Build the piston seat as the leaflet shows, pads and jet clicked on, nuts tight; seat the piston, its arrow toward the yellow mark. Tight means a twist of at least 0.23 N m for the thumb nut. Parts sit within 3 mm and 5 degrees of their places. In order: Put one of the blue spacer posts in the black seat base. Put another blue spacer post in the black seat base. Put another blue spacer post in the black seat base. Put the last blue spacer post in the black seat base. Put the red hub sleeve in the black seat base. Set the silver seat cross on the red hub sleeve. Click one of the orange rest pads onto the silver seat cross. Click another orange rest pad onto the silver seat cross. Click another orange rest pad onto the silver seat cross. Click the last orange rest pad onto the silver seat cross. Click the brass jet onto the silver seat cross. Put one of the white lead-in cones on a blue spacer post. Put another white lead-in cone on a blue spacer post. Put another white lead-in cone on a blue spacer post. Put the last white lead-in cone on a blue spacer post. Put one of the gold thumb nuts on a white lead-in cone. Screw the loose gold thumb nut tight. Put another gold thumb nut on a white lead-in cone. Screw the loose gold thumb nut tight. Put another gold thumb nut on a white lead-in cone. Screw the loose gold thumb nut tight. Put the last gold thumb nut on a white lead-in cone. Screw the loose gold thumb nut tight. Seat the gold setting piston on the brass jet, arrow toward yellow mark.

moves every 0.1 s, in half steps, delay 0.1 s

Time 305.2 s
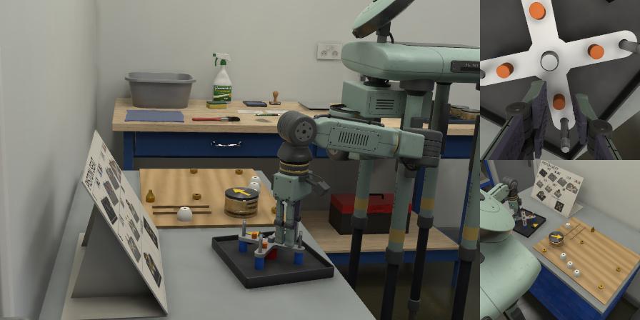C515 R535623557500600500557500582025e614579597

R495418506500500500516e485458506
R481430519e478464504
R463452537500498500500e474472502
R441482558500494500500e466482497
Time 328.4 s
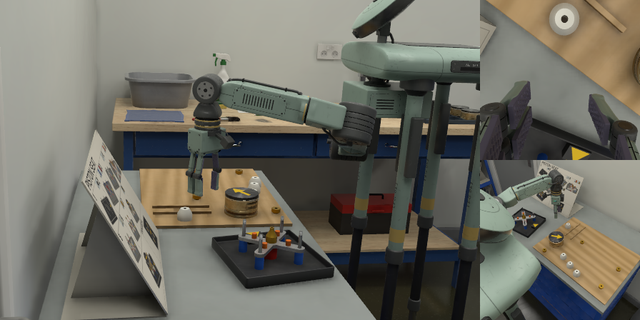C515 R480614606500600500571500571055e567568598

R450542551501514502500e449520508
R463558537501506502500e465526503
R479558522
R490546510
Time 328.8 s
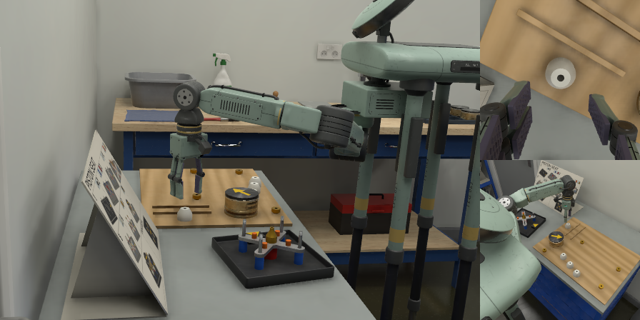C515 R471621615500600500577500564055e559572599

R498526501
R500510500
hold
hold
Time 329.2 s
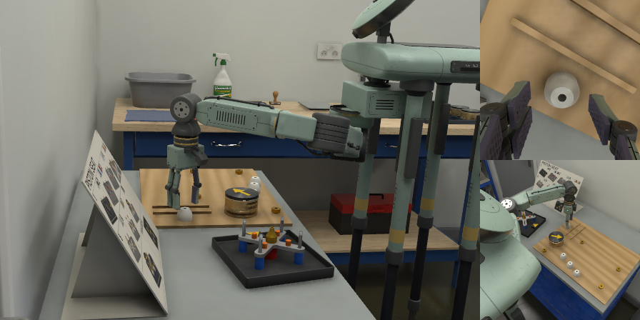C515 R470628616500600500577500564055e558575598

hold
R503510500
R504522502
R504534502
R500538500
